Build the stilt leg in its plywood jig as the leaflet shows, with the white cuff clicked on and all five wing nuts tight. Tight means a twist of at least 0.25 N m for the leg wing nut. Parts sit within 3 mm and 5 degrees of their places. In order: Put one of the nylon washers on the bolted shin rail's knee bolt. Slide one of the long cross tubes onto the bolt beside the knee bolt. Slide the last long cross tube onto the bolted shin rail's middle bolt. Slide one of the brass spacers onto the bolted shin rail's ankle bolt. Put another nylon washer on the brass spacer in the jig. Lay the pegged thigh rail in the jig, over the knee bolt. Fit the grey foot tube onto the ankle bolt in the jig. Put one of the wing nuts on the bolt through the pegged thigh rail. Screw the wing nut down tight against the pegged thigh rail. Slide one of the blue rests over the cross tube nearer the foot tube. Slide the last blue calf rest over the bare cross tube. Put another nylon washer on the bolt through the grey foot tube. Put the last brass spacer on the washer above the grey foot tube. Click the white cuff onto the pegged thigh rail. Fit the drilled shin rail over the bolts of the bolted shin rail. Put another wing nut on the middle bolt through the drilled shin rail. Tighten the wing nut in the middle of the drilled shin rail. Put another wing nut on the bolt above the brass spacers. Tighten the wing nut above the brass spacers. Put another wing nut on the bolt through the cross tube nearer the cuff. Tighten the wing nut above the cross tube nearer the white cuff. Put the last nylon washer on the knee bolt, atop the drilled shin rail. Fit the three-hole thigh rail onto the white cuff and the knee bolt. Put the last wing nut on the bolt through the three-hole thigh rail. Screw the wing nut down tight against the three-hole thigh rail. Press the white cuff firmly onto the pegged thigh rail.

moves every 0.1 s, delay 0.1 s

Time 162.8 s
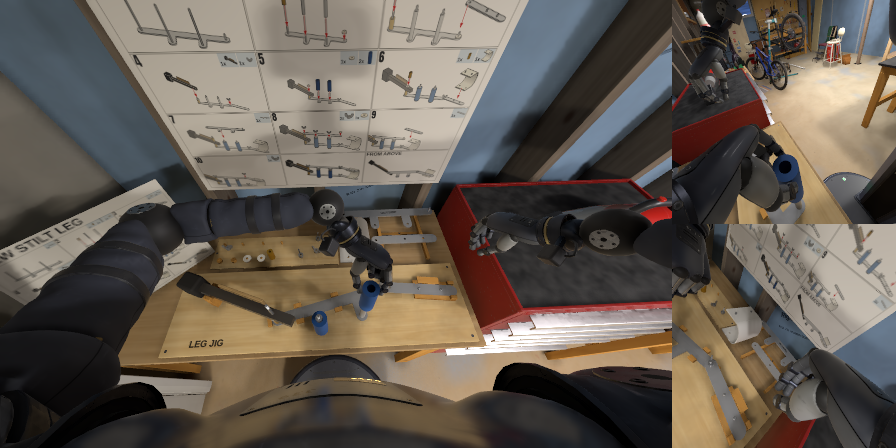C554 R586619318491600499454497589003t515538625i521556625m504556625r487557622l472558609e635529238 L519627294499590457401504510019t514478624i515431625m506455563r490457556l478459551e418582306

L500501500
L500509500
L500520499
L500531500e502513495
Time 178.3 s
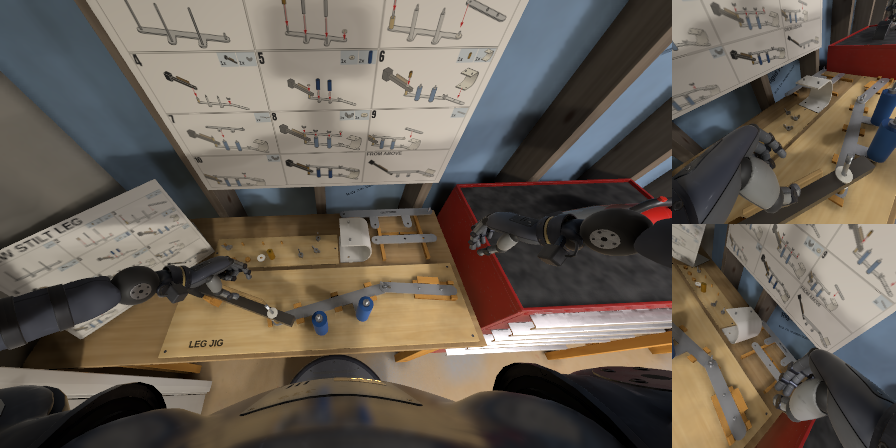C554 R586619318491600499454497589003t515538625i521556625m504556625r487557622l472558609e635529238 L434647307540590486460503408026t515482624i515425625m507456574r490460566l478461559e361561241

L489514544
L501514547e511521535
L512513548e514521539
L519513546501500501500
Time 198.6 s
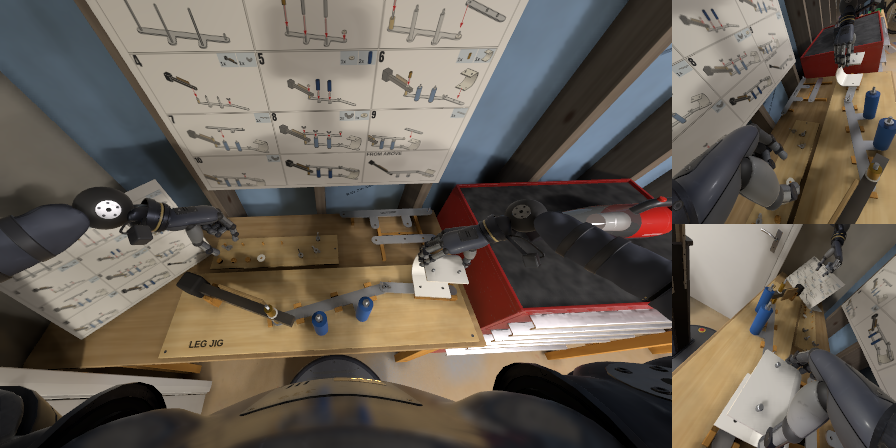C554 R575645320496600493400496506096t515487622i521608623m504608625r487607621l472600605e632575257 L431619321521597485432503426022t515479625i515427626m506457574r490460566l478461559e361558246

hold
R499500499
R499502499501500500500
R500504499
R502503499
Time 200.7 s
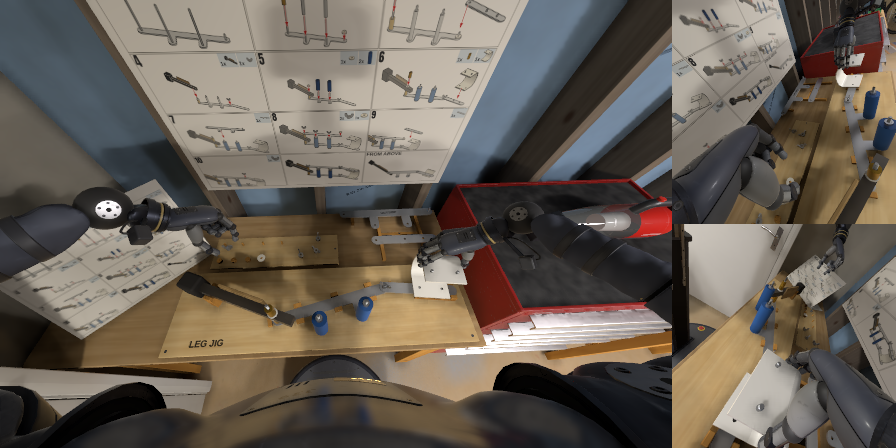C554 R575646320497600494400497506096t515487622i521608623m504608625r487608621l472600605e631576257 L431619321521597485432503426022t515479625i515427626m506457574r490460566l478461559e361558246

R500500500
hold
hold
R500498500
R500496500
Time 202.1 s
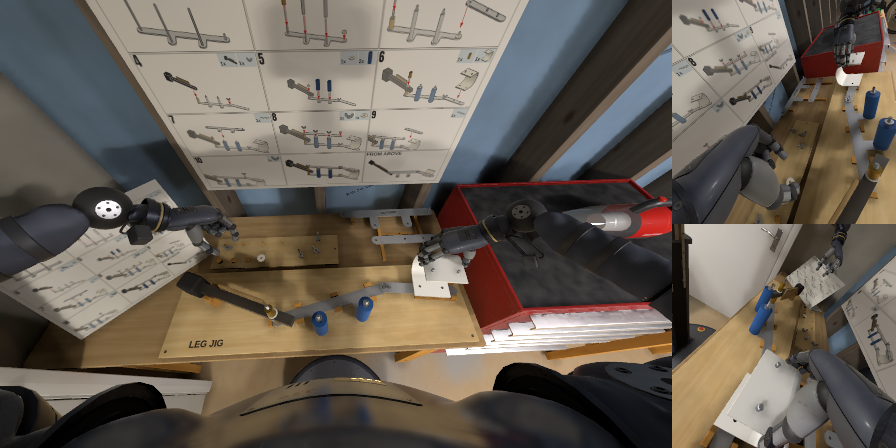C554 R575645320496600494400497506096t515487622i521608623m504608625r487607621l472600605e632575256 L431619321521597485432503426022t515479625i515427626m506457574r490460566l478461559e361558246

R501502501
R499500502
R497500501
R496500499
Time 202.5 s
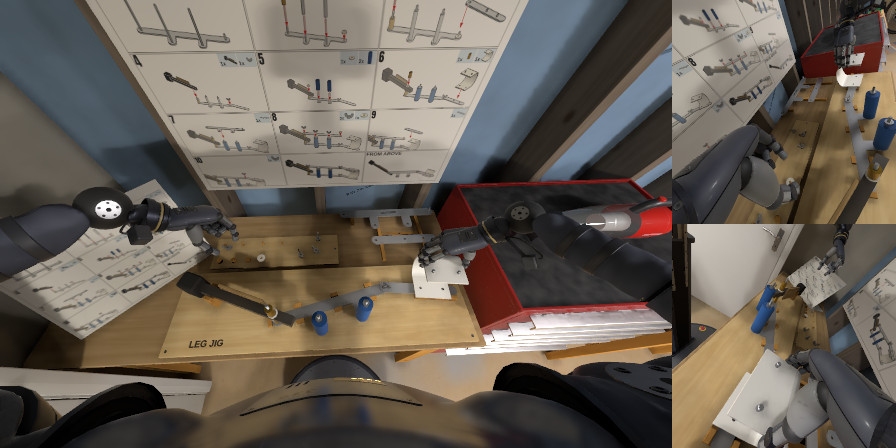C554 R576646320496600494400497505096t515487622i521608623m504608625r488607621l472600605e631575257 L431619321521597485432503426022t515479625i515427626m506457574r490460566l478461559e361558246

R498500497
R500500497
R502500498
R503500500
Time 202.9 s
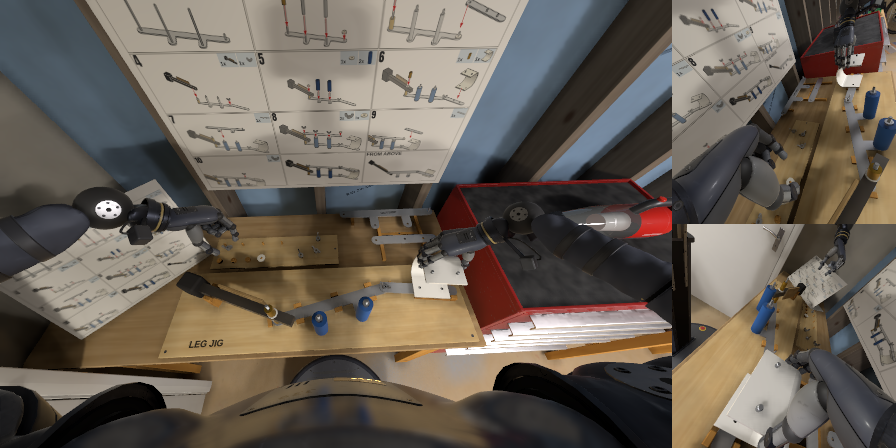C554 R575646320497600494400497505096t515487622i521608623m504608625r488607621l472600605e631575256 L431619321521597485432503426022t515479625i515427626m506457574r490460566l478461559e361558246

R502500502
R500500503
R498500502
R497500499
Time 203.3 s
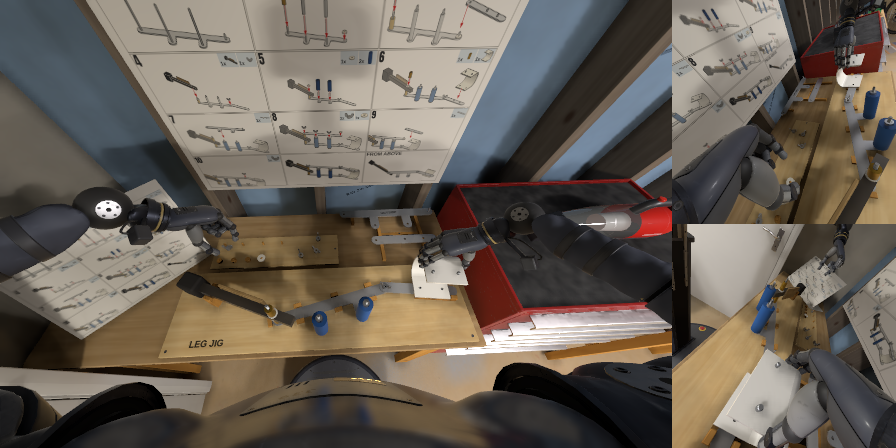C554 R576647320496600494400496505096t515487622i521608623m504608625r488607621l472600605e631576257 L431619321521597485432503426022t515479625i515427626m506457574r490460566l478461559e361558246

R498500498
R500501499
R501501499
hold
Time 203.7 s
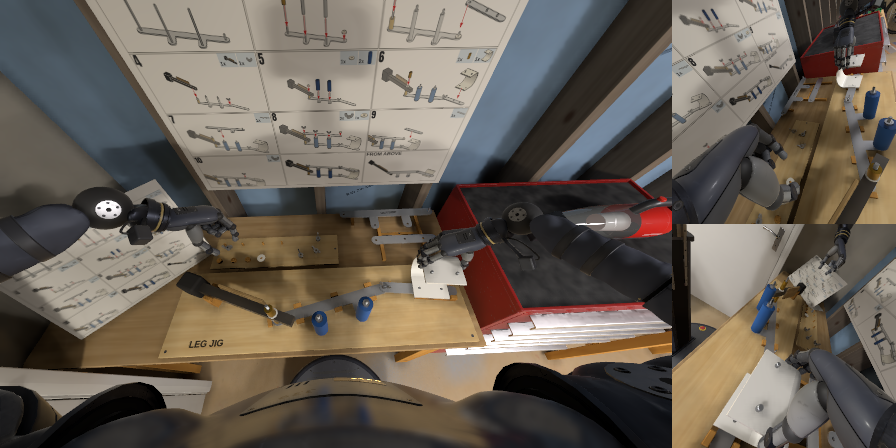C554 R575647320497600494400497505096t515487622i521608623m504608625r488607621l472600605e631576257 L431619321521597485432503426022t515479625i515427626m506457574r490460566l478461559e361558246

R501500500
hold
hold
R500503499t499525504i499485504m500490501r501492502
R500506497t499527503i499484504m500489501r501491502
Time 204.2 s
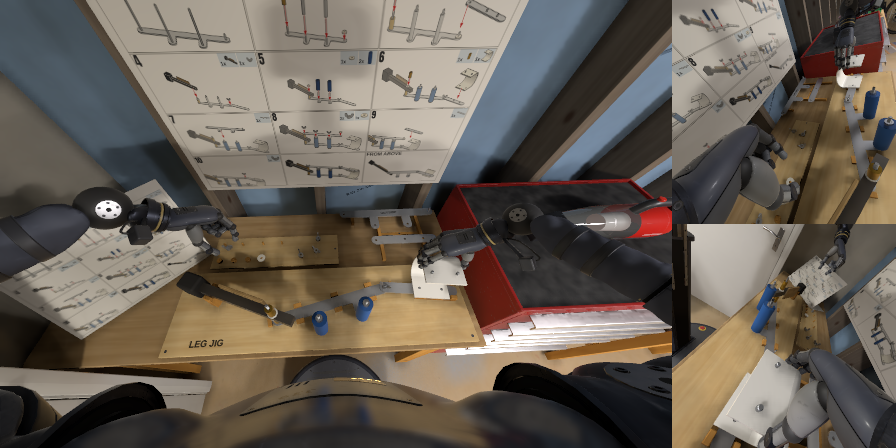C554 R575647320496600494400497505096t515487622i521608623m504608625r488607621l472600605e631576257 L431619321521597485432503426022t515479625i515427626m506457574r490460566l478461559e361558246

R500508496t499528503
R500510496i500483504
R500512495
R500513495t502532503r500495501
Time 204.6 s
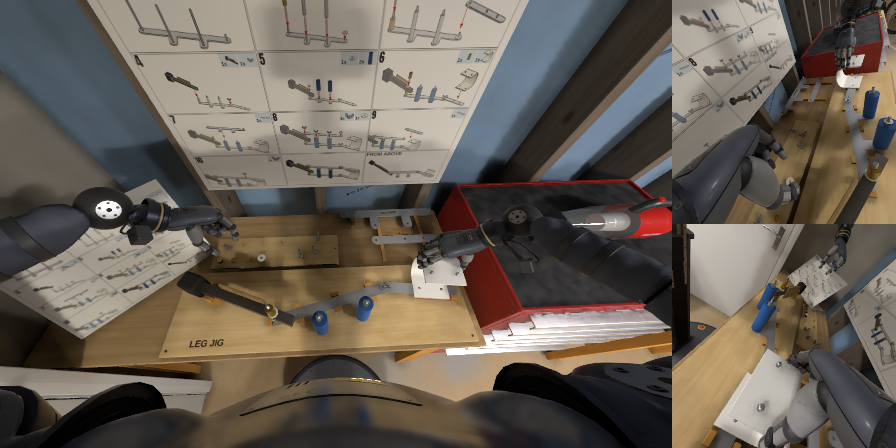C554 R576648320496600495400497506096t514487622i520609622m504608625r488608621l472600605e631576257 L431619321521597485432504426022t515479625i515427626m506457574r490460566l478461559e361558247

R500513494
hold
Rt502532503r501495501
R499512495
R499508497
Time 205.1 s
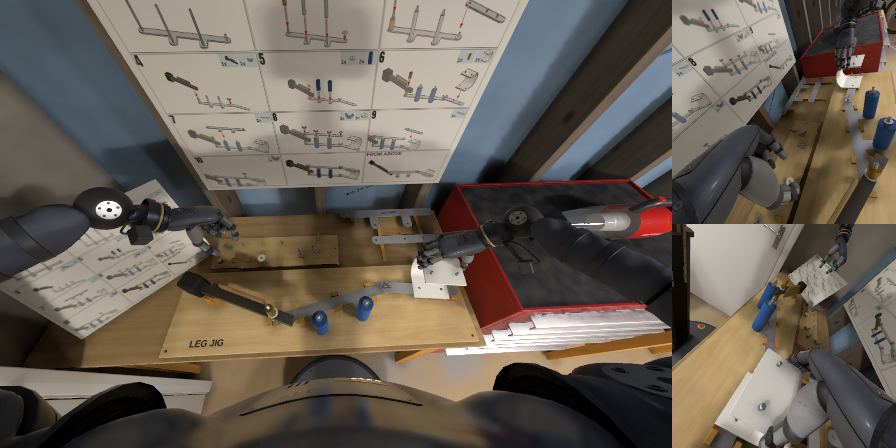C554 R576648320497600495400497506096t514488623i520609622m503609625r487609620l472600605e632576256 L431619321521597485432504426022t515479625i515427626m506457574r490460566l478461559e361558247

R499505498m501488501r500496501
R499501500
R499499501
R499499501
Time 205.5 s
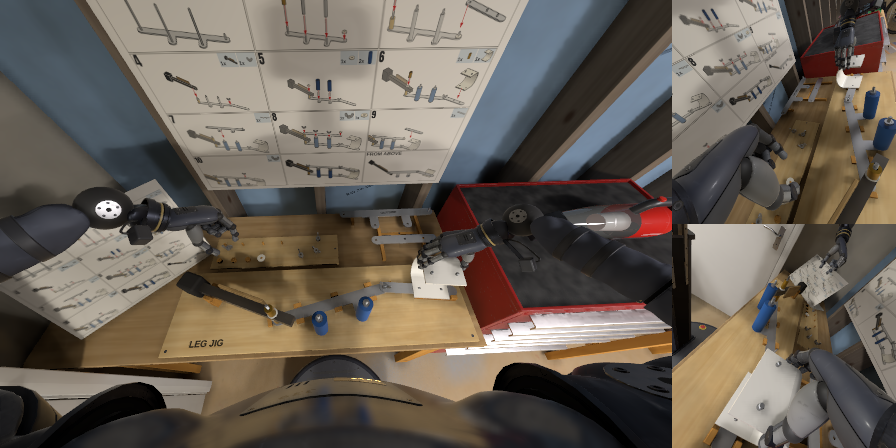C554 R576648320497600494400497505096t515489623i521609622m504609624r487609620l472600605e631576256 L431619321521597485432503426022t515479625i515427626m506457574r490460566l478461559e361558246

hold
R499499500
Rt499531503r501496501
R499500500t499522503i499486504m500491501r501497501
Rt500508502i500496502m500497501r500499500l500501500
R499499500t500499500i500501500m500501500r499501500
Rt500498500i500502499m500502499r500502499l500502499
Rt500498500i500503498m500503498r500504498l500503499
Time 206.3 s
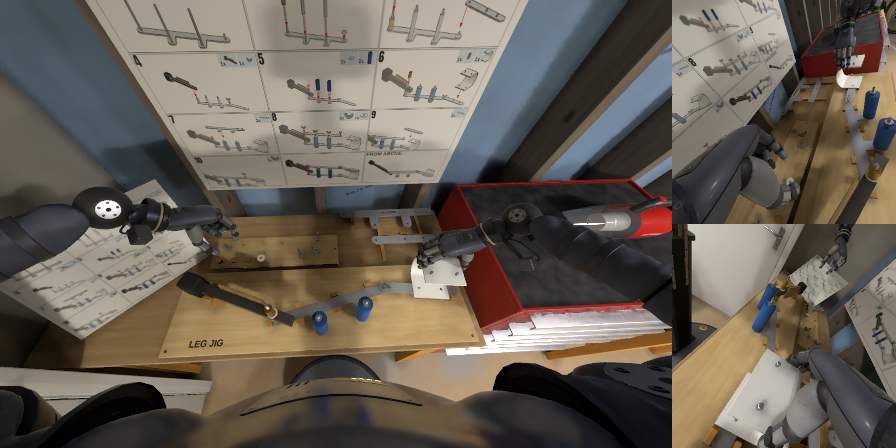C554 R575648320497600494400497505096t515487622i521610622m504610625r487610620l472601604e631576257 L431619321521597485432503426022t515479625i515427626m506457574r490460566l478461559e361558246

Rt500498500i500504497m500505497r500505497l500503498
Rt500490495i500510493m500510493r500511493l501509494
Rt498488492i500507495m500505495r500507495
Rt499494496i500502499m500502498r500502499l500507495
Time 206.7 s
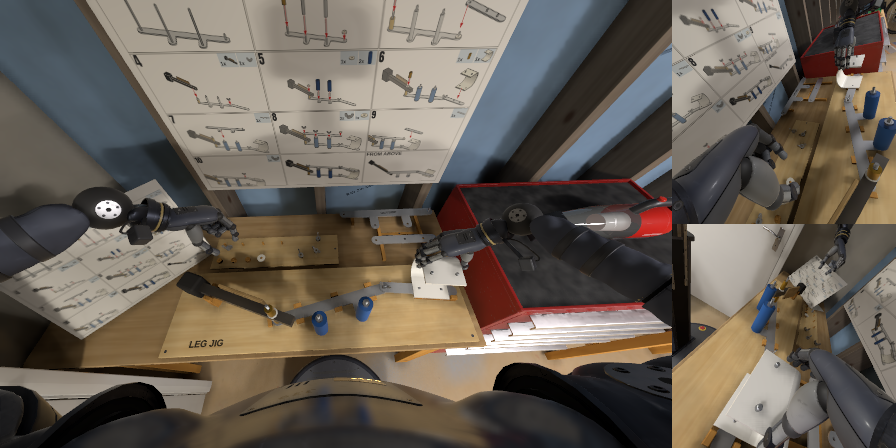C554 R575647320496600494400497505096t515481620i521616618m504616621r487616616l473604602e631576257 L431619321521597485432503426022t515479625i515427626m506457574r490460566l478461559e361558246

Rt500499499i500498502r500498501l499505496
Rt501502501m500499501l499504497
hold
Ri500499500
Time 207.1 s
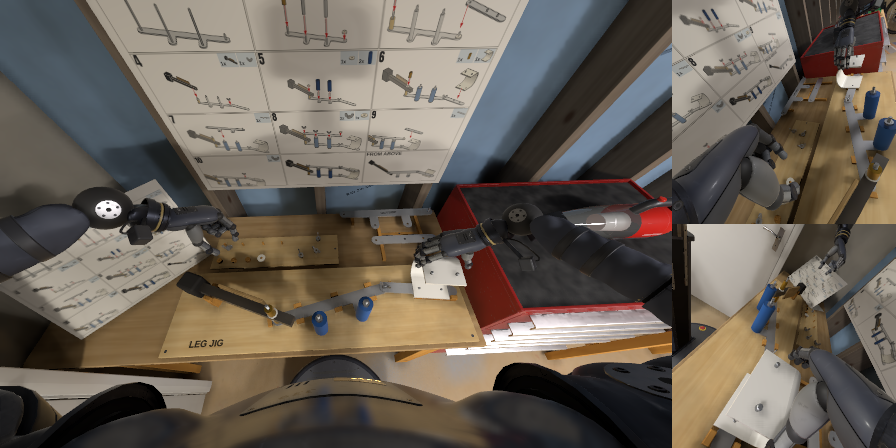C554 R575648320496600494400497505096t515476617i521618618m504618619r487618615l472614595e631576257 L431619321521597485432503426022t515479625i515427626m506457574r490460566l478461559e361558246

hold
R500498500
R500490500
R500481500
R500482500
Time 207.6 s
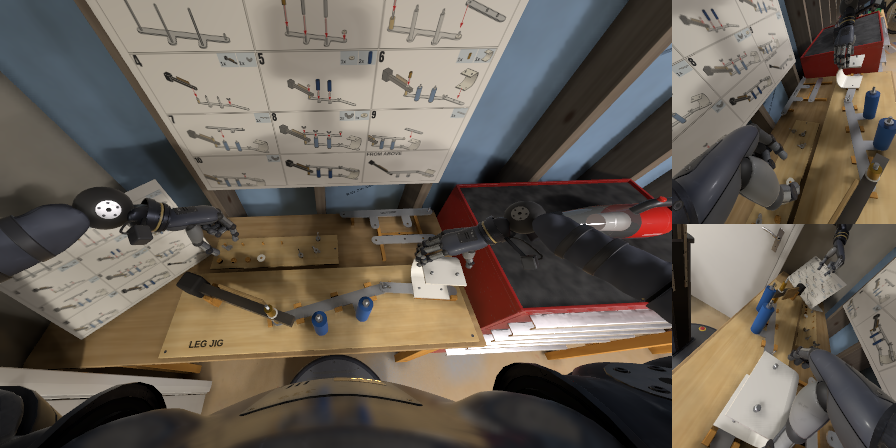C554 R575645320496600494400497505096t515477617i521617618m504617619r487618615l472614595e631575256 L431619321521597485432503426022t515479625i515427626m506457574r490460566l478461559e361558246

R500488501
R499494501
hold
hold
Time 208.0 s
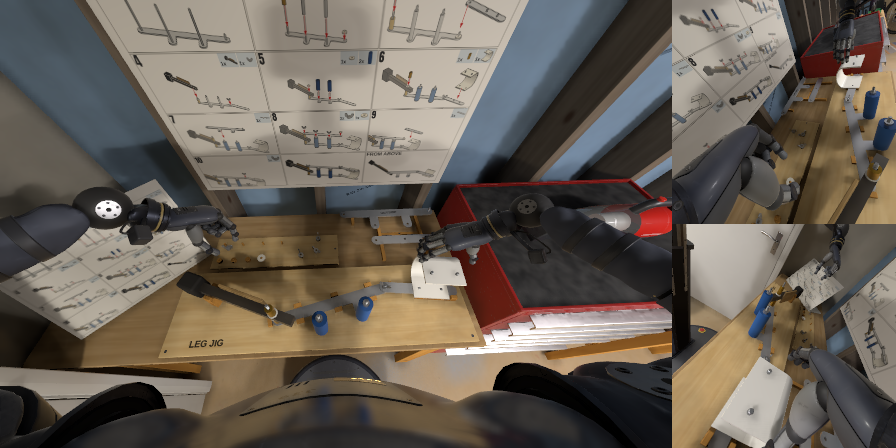C554 R575640320496600494400497505096t515476617i521617618m504617619r487618615l472614595e632573256 L431619321521597485432503426022t515479625i515427626m506457574r490460566l478461559e361558246

hold
Rt500501500i500499501
Rt500504502i500495503m500497502r500498502
Rt501508505i500491506m500493505r500494504l500497503
Rt502510505i500491505m500490505r500492505l500493505
Rt500508503m500492504r500491505l500492506
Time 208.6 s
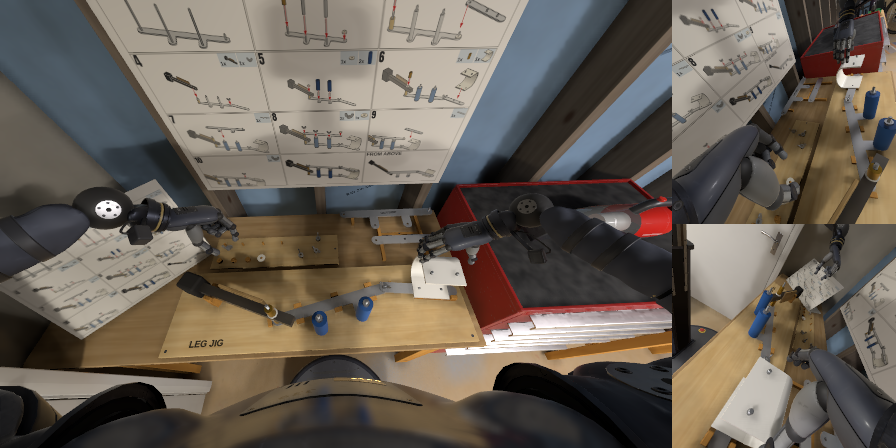C554 R575640320496600494400497505096t515480619i521613621m504614621r487616617l472614595e632573256 L431619321521597485432503426022t515479625i515427626m506457574r490460566l478461559e361558246

Rl500494504
Rt499501501
hold
Rl500499501
